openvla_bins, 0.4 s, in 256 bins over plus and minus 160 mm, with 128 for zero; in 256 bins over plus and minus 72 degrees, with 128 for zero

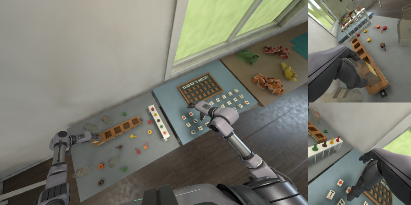R 285 69 722, 0 36 93, -60 -75 29, 96, tips 15 -12 123, 26 105 124, 5 106 125, -16 106 122, -40 102 103. L -491 291 837, 0 36 93, -90 42 -16, 48, tips 16 -14 124, 23 -77 126, 5 -77 125, -12 -43 56, -28 -40 51. Base. Camera 1789, 0 -36 -93

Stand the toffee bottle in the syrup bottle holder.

128 128 128 128 128 128 255 128 128 128 128 128 128 128 128 128 128 128 128 128 128 128 128 132 140 128 128 128 90 128 128 128 128 128 128 128 128 128 128 128 128 128 128 128 128 128 128
